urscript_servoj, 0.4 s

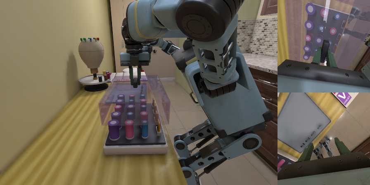R joints 143 67 -78 119 -68 112 -95, 402 -327 219, 0 0 -100, -47 -88 0, 70. L joints 7 134 51 121 131 -82 -25, 394 229 230, 0 0 -100, -99 -15 0, 18. Torso joints 311. Base. Camera 293 790 414, 14 -92 -38, -99 -15 -2
servoj([2.4942, 1.1715, -1.3655, 2.0741, -1.1786, 1.9511, -1.6543]) # right
rq_move(92) # right
servoj([0.1247, 2.3468, 0.8834, 2.1041, 2.2889, -1.4381, -0.4317]) # left
rq_move(214) # left
set_torso([0.311])
set_base([0.000, 0.000, 0.0000])

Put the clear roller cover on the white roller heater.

servoj([0.1173, 2.3312, 0.8681, 2.1168, 2.2667, -1.4274, -0.4344]) # left
rq_move(228) # left
